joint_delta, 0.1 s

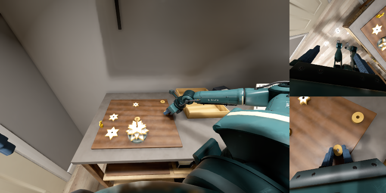R joints 91 91 -117 110 -105 35 11, 424 -432 28, 49 13 -86, 24 -97 -1, 28. L joints -29 132 48 119 127 -82 54, 356 217 290, 0 0 -100, 0 -100 0, 110. Torso joints 429. Base. Head -32 36. Camera 103 -47 512, 68 -43 -59, -54 -84 0

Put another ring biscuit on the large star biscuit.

R503504505504503508497497 E501500
